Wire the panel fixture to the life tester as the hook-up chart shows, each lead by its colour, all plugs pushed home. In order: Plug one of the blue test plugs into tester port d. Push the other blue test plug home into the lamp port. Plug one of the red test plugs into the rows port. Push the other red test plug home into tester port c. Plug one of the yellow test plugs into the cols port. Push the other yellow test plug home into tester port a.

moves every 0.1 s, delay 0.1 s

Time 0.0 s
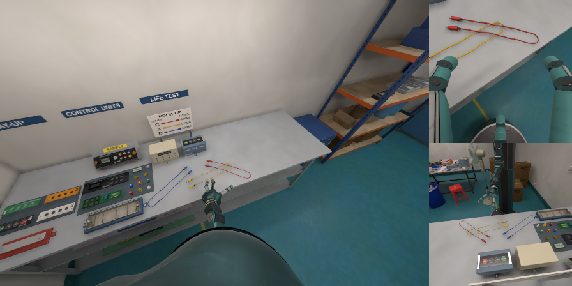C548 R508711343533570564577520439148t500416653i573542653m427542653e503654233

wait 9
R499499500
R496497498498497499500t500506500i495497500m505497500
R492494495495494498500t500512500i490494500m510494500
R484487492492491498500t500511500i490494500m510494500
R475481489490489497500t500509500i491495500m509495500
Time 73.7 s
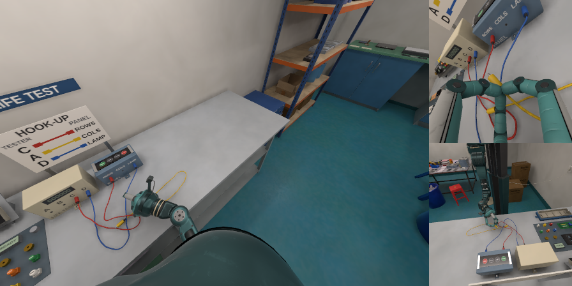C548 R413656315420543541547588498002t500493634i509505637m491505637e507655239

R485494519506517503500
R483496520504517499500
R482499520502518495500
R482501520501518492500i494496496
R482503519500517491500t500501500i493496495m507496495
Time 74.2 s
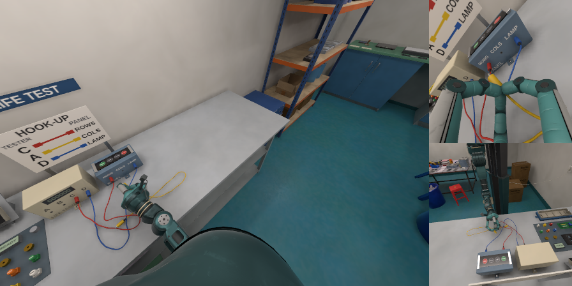C548 R404655327440541569547588489002t500493634i509505637m491505637e500655247

R482505519498515489500i494496496m506496496
R483507519496514487500i493496495m507496495
R485508519495510486500i492496494m508495494
R488508518494506487500t500502499i492495494
R491507516494503488500
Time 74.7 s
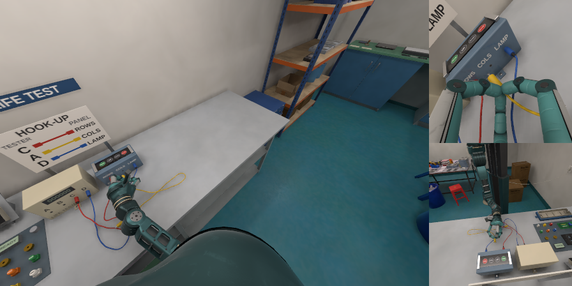C548 R397659338466557575561574472002t500493634i509505637m491505637e483652256

R493506512495501490500
R495504508496500493500
R497503505497500495500
hold
hold
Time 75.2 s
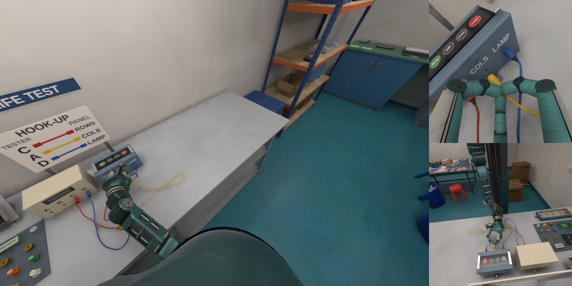C548 R395661342474565571569564467001t500494634i509505637m491505637e477649261

hold
R498501502
R496503504
R495504506
R496504505
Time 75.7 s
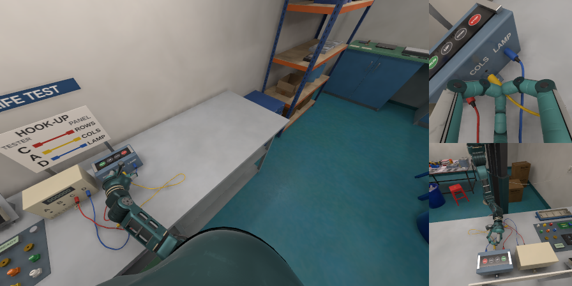C548 R393662343474565571569564467001t500494634i509505637m491505637e476649262

R496504504
R497503503
R497502503
R497502503
R496501504
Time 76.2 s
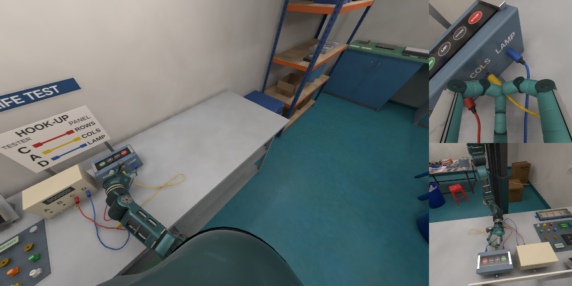C548 R391664345474565571569564467001t500494633i509505637m491505637e474648263

R496499505
R495499506
R493499507
R492499508
R492500509
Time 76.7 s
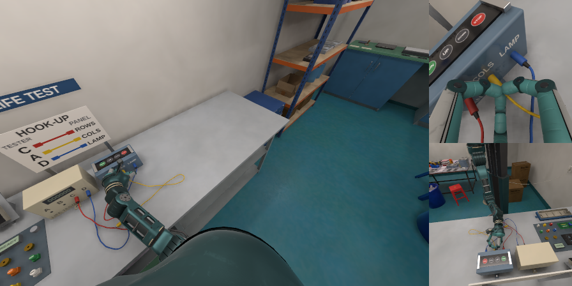C548 R389664347474565571569564467001t500494633i509505636m491505636e471646265

R493500508
hold
hold
R496500504t500500501i493496496m508496496
R499500501t500499502i493496497m507496497
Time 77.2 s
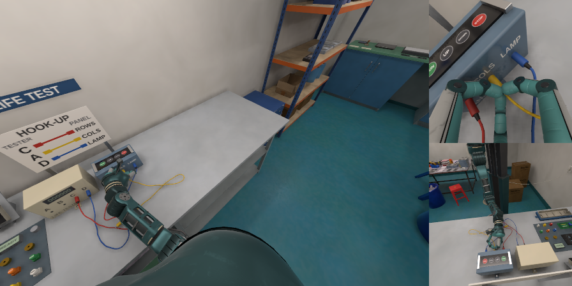C548 R389664347474565571569564467002t500494633i510506636m491505636e471646265

R501500500i494497497m506497497
R501500499t500499502
R501501499t500496502i498499498m502499498
R502501499t500491503i503502499m497502499
R502500498t500488503i507504499m493504499
